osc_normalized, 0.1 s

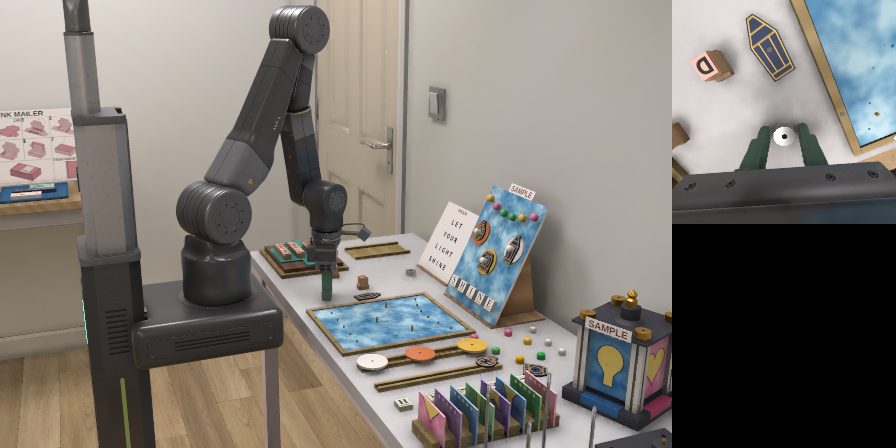R 321 42 15, 0 0 -100, -39 -92 0, 35. Base. Camera -217 -1478 653, 33 90 -28, 94 -35 -1

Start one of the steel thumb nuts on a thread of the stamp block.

[0.000, 0.000, 0.000, 0.000, 0.000, 0.000, 1.00, 0.000, 0.000, 0.000]
